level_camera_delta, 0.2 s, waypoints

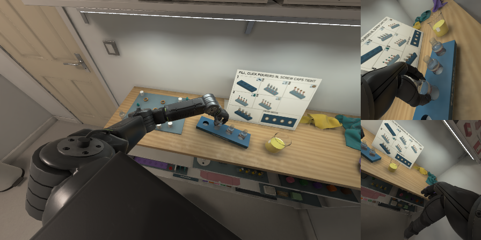R 540 299 -113, 0 100 0, 53 0 85, 81, tips 13 -10 103, 18 89 104, 3 90 105, -11 90 102, -24 88 86. L 220 545 408, -1 100 3, -94 1 -34, 29, tips 12 -16 104, 20 -57 105, 5 -58 106, -9 -35 47, -18 -35 43. Base. Head 32 52. Camera 1472, 0 78 62, 100 0 0

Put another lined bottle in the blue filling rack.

R500500500500500500500 L499508499500500500485t501485497i500506498m500508498r500500500l501501500 B500500500
